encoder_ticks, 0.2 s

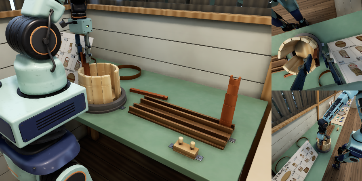R joints 3 32 47 113 -32 49 61, 394 250 211, 0 0 -100, -1 100 0, 42. Torso joints 435. Base. Camera -274 -572 545, 71 54 -45, 60 -80 -1
2085,2417,2584,3331,1688,2602,2739,42,435,0,0,2048

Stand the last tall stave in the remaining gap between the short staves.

2121,2386,2629,3314,1718,2650,2716,42,435,0,0,2048
